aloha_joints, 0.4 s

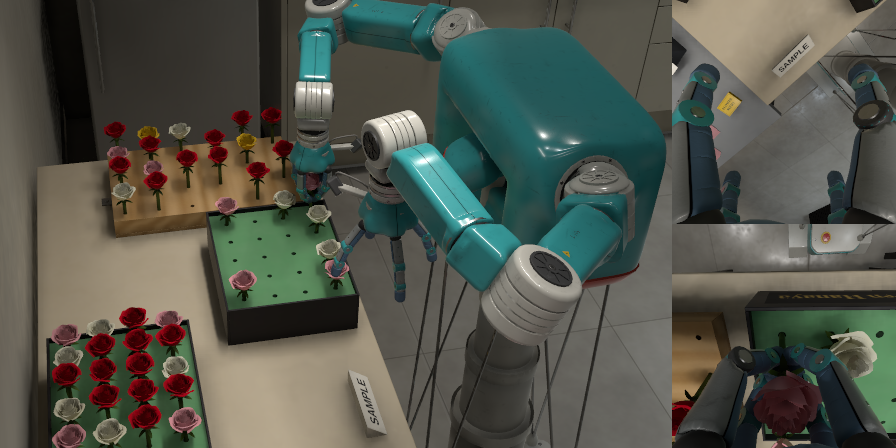R joints 54 66 -64 131 75 -86 32, 334 -255 84, 1 0 -100, 74 67 1, 1, tips 0 -7 122, 6 0 122, 0 8 123, -9 0 123. L joints 86 68 -55 123 -69 101 -13, 349 228 305, 0 0 -100, 0 -100 0, 126, tips 0 73 123, 73 0 123, 0 -73 123, -73 0 123. Torso joints 511. Base. Camera 752 1315 1259, -23 -76 -61, -96 26 3
[1.505, 1.193, -0.957, 2.146, -1.208, 1.766, -0.233, 1.00, 0.000, 0.073, 0.123, 0.073, 0.000, 0.123, 0.000, -0.073, 0.123, -0.073, 0.000, 0.123, 0.950, 1.158, -1.110, 2.279, 1.314, -1.500, 0.565, 0.01, 0.000, -0.007, 0.122, 0.006, 0.000, 0.122, 0.000, 0.008, 0.123, -0.009, 0.000, 0.123, 0.511, 0.000, 0.000, 0.000]

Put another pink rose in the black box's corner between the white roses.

[1.505, 1.193, -0.957, 2.145, -1.208, 1.766, -0.233, 1.00, 0.000, 0.073, 0.123, 0.073, 0.000, 0.123, 0.000, -0.073, 0.123, -0.073, 0.000, 0.123, 0.900, 1.134, -1.147, 2.254, 1.238, -1.466, 0.557, 0.00, -0.001, 0.003, 0.116, -0.009, 0.000, 0.113, -0.003, -0.010, 0.112, 0.010, 0.000, 0.111, 0.511, 0.000, 0.000, 0.000]
